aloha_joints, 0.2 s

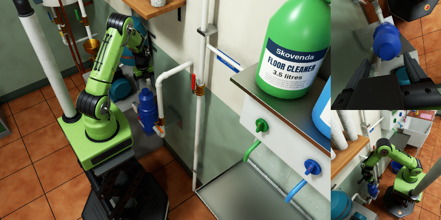R joints -28 44 6 110 4 25 130, 355 203 345, 0 0 -100, -99 17 0, 75. Torso joints 304. Camera -140 -805 1371, 35 57 -74, 83 -56 -5
[-0.486, 0.773, 0.098, 1.928, 0.076, 0.443, 2.261, 0.80, 0.304]

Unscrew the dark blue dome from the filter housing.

[-0.465, 0.811, 0.136, 1.938, 0.106, 0.397, 2.578, 0.65, 0.304]
